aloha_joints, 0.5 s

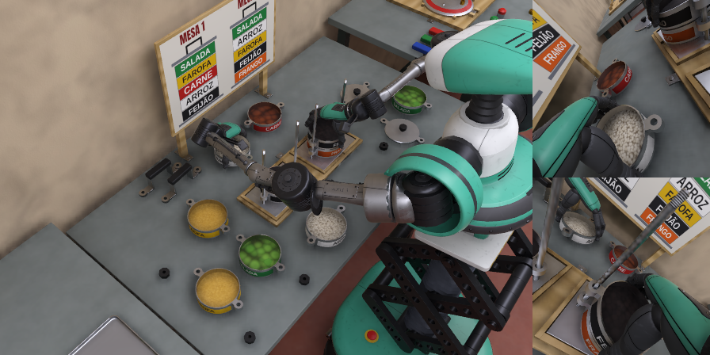R joints 79 38 -89 124 -153 87 -93, 461 -35 72, 10 0 -99, 99 1 11, 96, tips 16 -10 123, 21 112 120, 4 109 125, -13 108 121, -28 105 102. L joints 76 22 -61 35 103 -69 -76, 661 160 24, 3 -9 -100, -26 96 -10, 96, tips 16 11 123, 21 -111 121, 4 -109 125, -13 -106 121, -28 -102 103. Torso joints 217. Base. Camera -116 944 1201, 41 -50 -76, -77 -64 0
[1.331, 0.386, -1.062, 0.610, 1.799, -1.206, -1.327, 1.00, 0.016, 0.011, 0.123, 0.021, -0.111, 0.121, 0.004, -0.109, 0.125, -0.013, -0.106, 0.121, -0.028, -0.102, 0.103, 1.373, 0.662, -1.550, 2.171, -2.663, 1.514, -1.619, 1.00, 0.016, -0.010, 0.123, 0.021, 0.112, 0.120, 0.004, 0.109, 0.125, -0.013, 0.108, 0.121, -0.028, 0.105, 0.102, 0.217, 0.000, 0.000, 0.000]

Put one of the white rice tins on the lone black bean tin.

[1.313, 0.649, -1.074, 1.131, 1.703, -1.106, -0.839, 0.95, 0.013, -0.001, 0.124, 0.020, -0.104, 0.123, 0.004, -0.098, 0.126, -0.012, -0.101, 0.123, -0.028, -0.102, 0.103, 1.377, 0.665, -1.545, 2.177, -2.658, 1.519, -1.620, 1.00, 0.016, -0.015, 0.120, 0.022, 0.117, 0.117, 0.004, 0.113, 0.123, -0.013, 0.112, 0.119, -0.028, 0.108, 0.100, 0.217, 0.000, 0.000, 0.000]
